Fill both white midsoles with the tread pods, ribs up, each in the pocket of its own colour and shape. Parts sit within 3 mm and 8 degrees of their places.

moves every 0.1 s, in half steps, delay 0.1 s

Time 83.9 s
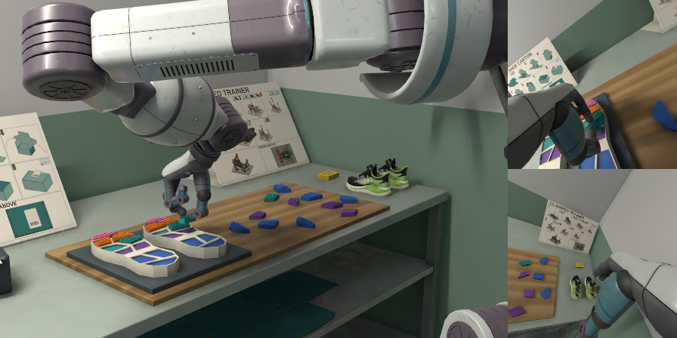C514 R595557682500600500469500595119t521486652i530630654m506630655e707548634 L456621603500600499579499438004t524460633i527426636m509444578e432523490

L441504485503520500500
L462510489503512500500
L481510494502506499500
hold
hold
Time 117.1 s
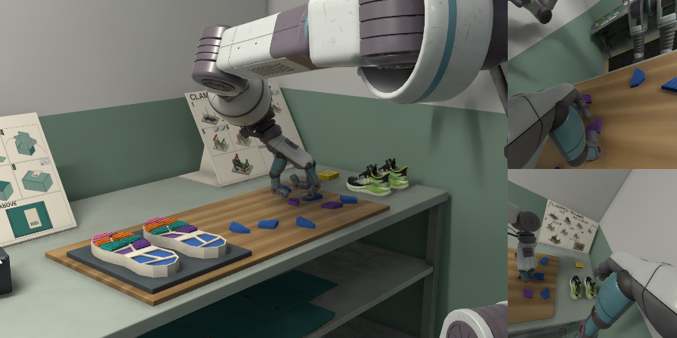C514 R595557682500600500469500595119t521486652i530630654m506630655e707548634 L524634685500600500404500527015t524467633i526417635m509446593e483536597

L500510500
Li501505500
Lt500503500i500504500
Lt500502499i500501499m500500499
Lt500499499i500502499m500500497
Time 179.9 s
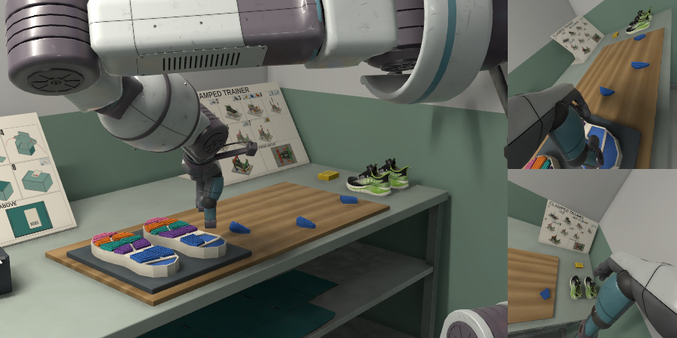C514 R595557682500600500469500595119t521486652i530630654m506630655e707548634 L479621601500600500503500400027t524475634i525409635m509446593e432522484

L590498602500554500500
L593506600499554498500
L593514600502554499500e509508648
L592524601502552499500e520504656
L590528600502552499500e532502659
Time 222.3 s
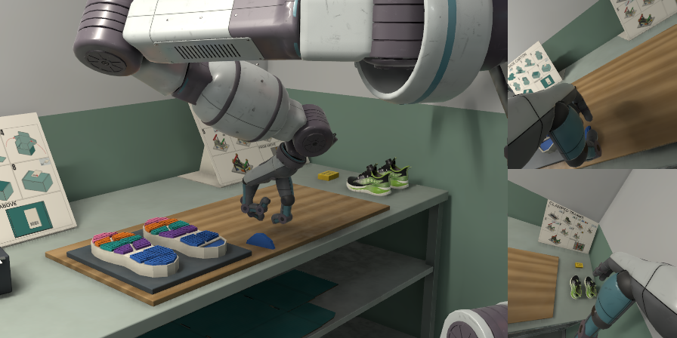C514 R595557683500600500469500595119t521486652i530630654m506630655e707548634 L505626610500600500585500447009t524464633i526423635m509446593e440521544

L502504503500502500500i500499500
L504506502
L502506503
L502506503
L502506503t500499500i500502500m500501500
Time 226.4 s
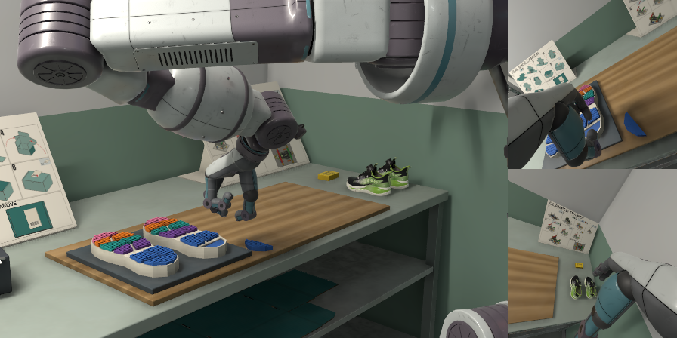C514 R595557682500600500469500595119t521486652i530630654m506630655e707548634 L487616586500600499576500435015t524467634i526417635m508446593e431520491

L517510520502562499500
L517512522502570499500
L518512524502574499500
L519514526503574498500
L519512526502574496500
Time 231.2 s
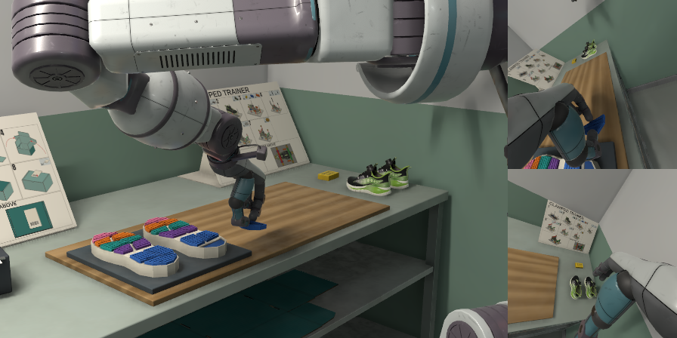C514 R595557682500600500469500595119t521486652i530630654m506630655e707548634 L493621596500600500473500404010t524465633i527423636m509446581e433520482

L469498476500432500500
L467500473500426500500
L464500469498420501500
L464500469498420501500
L467502473500424503500
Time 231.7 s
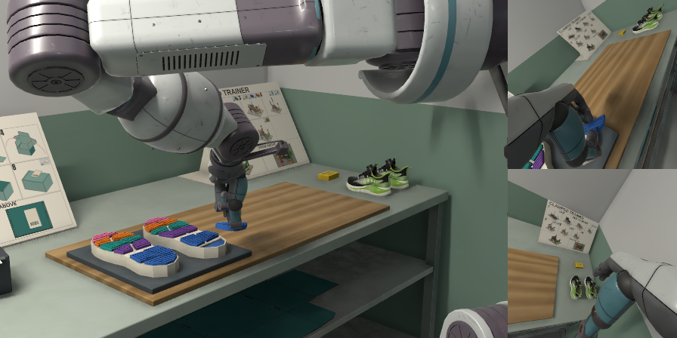C514 R595557682500600500469500595119t521486652i530630654m506630655e707548634 L484620589501600500539500408010t524465634i527423636m509445579e434520476

L471502475500432503500e494504532
L476504478498442501500
L480504483498456501500
L488512487497470502500
L494514492497482502500
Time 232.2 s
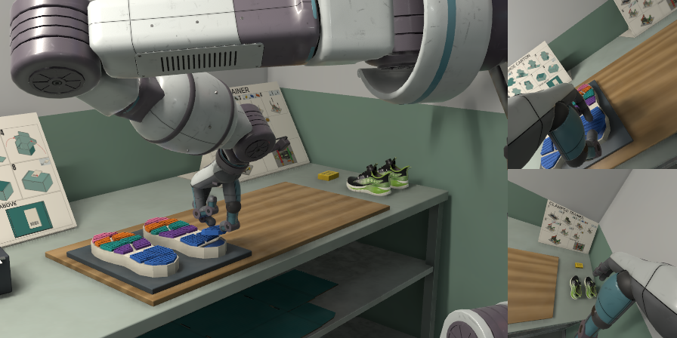C514 R595557682500600500469500595119t521486652i530630654m506630655e707548634 L478621584500600501576501435010t524465634i527423636m509445579e433521482

L498512497
hold
hold
Lm500499499
L499502498502498499500
L498510497508494494500
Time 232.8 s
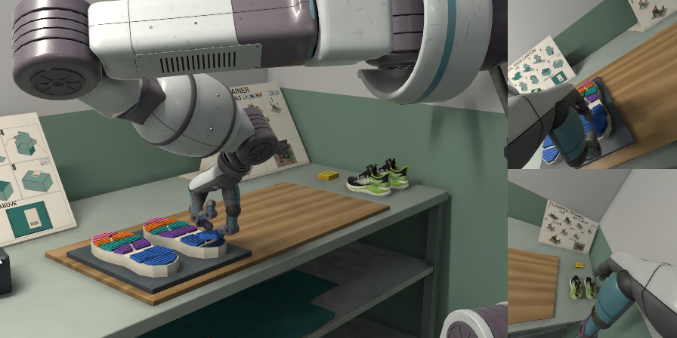C514 R595557682500600500469500595119t521486652i530630654m506630655e707548634 L478623584500600500579500438010t524465634i527423636m509444579e432522484

L498516497511494492500
L498518497510496493500
L499514498
L500510500503498498500
L500506503t500496498i500504498
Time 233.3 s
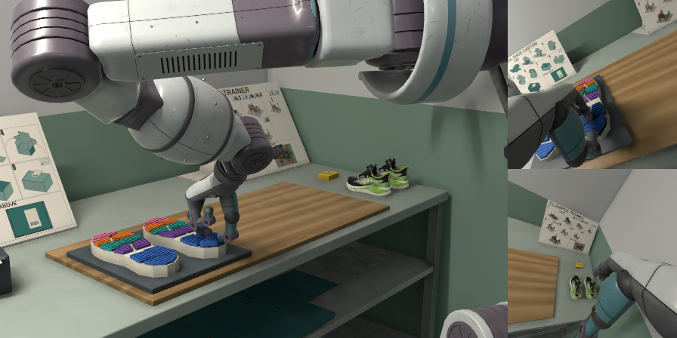C514 R595557682500600500469500595119t521486652i530630654m506630655e707548634 L477626583505600507581500441010t524465634i527423636m509444579e433522481

L498504501500500500500t500499500i500501500
Lt500501500i500499500
hold
Lt500501500i500498500
Lt500502500
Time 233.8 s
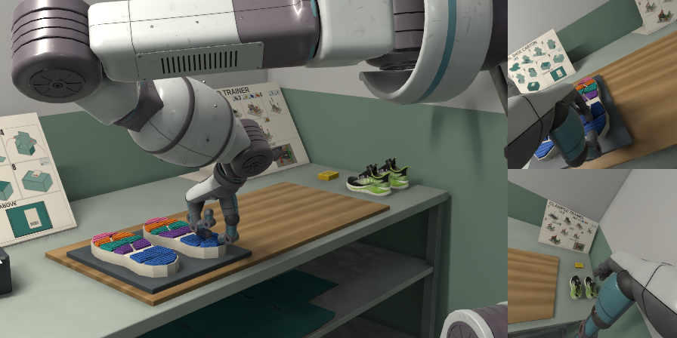C514 R595557682500600500469500595119t521486652i530630654m506630655e707548634 L477627583505600507581500441011t524466634i527423635m509444579e433522482

Lt500504500i499495501
Lt500502500i499495501
Li499495501
Lt500499500i500496501
hold
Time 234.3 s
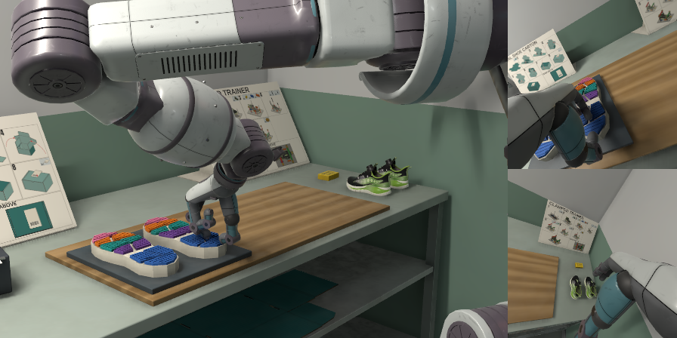C514 R595557682500600500469500595119t521486652i530630654m506630655e707548634 L477627583505600507581500441017t524468634i526418635m509444579e433522481

hold
L501490502491500504500
L501478502484500509500
L493472500489502508500m500501503
L481472492495504504500t500501500i499499499m500502508
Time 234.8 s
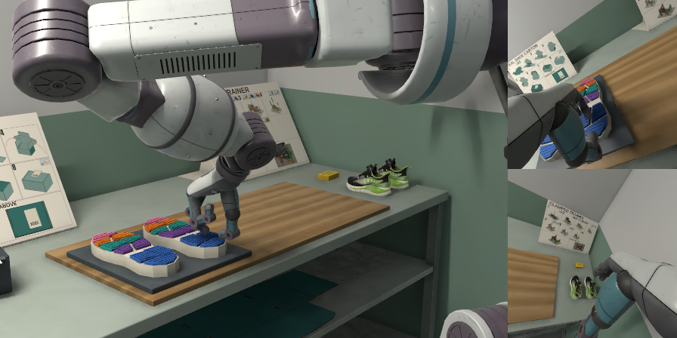C514 R595557682500600500469500595119t521486652i530630654m506630655e707548634 L477623583500600501581500441017t524468634i526416636m509444579e432522484

L463460478498508501500t500504500i499496499m500502509
L446446468500510500500t500508501i498492499m500501509
L427434457500514500500t499510504i498490504m500499506
L415430454500516500500t497511510i498493508m500499504
L409432453502518499500t496510514i497490514m500499503e560480357
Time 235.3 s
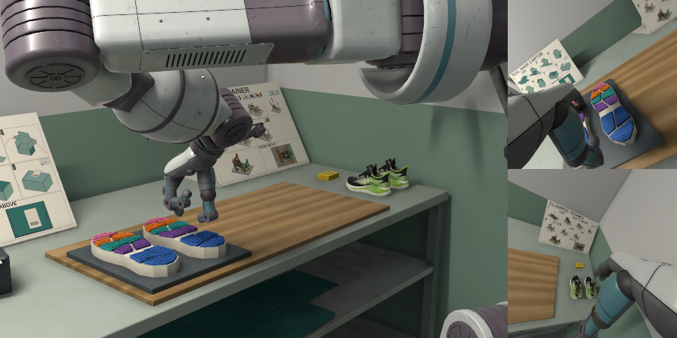C514 R595557682500600500469500595119t521486652i530630654m506630655e707548634 L461609575500600500574500433033t523479638i523405640m509446591e439515456

L409440453502518499500t499509514i499496512
L410448450500518500500m500500501
L409460449500516500500t501504504i500497504
L409468453500516500500t500500501e547484429
L413474455500518500500t500501500i499497501
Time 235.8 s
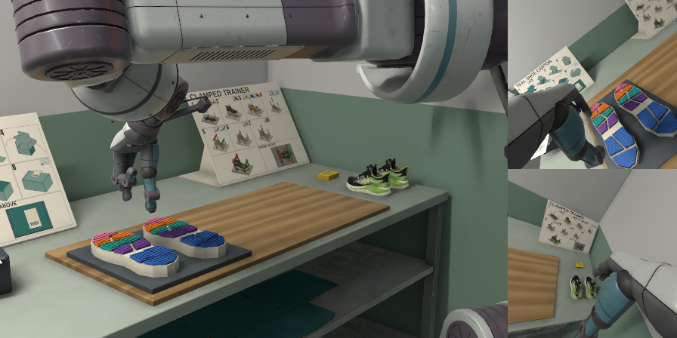C514 R595557682500600500469500595119t521486652i530630654m506630655e707548634 L438596562500600500563500422046t521488652i522397653m509445593e454511430

L424484460501516502500t500499500
L439490466501512502500
L457496477500506500500
L473498488500504500500
L489500496t499500500
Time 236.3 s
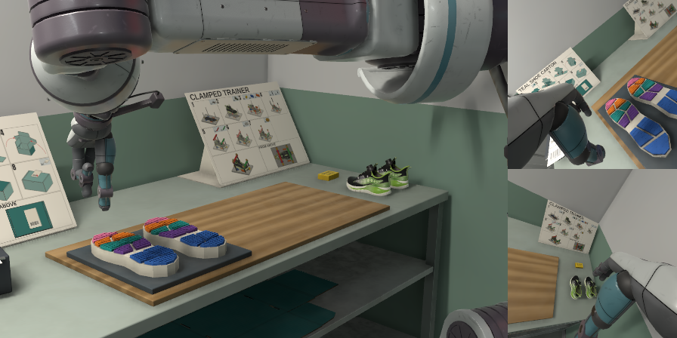C514 R595557682500600500469500595119t521486652i530630654m506630655e707548634 L424594555500600500555500416046t521488652i521397653m509445593e458506424

L496502498
hold
hold
hold
hold
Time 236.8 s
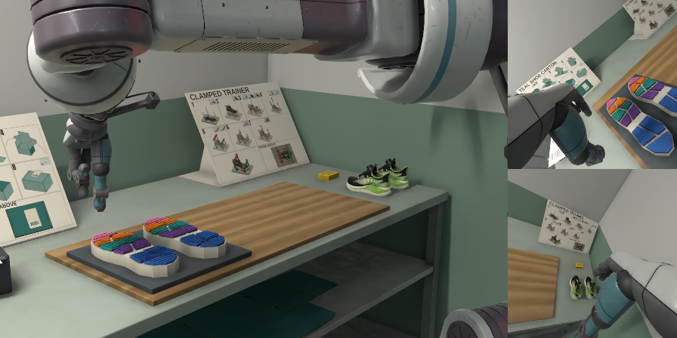C514 R595557682500600500469500595119t521486652i530630654m506630655e707548634 L423594554500600500554500416046t521488652i521397653m509445593e458506424

hold
hold
hold
hold
hold
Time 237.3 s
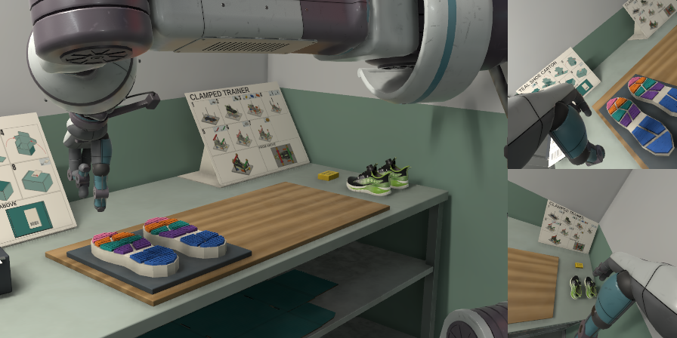C514 R595557682500600500469500595119t521486652i530630654m506630655e707548634 L423594554500600500554500416046t520488652i521397653m509445593e458506424

done
